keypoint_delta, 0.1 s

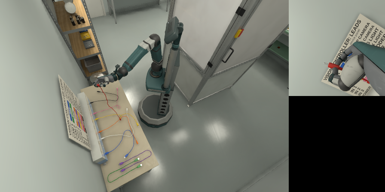R -295 698 515, -13 -23 -96, -99 12 10, 2, tips 19 34 106, 18 57 108, 6 45 63. Base. Camera 1283, 1 84 54, 100 -1 0

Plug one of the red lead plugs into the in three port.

R492463525486494502495493503t500504498i501496498m500500501 B500500500
